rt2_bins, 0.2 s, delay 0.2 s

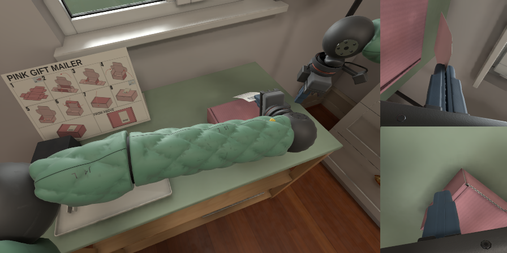R 801 -265 160, 8 1 -100, -82 57 -6, 0. L 827 -128 175, 90 -18 -40, 41 3 91, 0. Base. Camera 482 161 579, 59 -9 -80, -23 -97 -6

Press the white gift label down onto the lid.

0 155 138 119 128 133 128 254 120 128 112 128 128 128 254 128 128 128
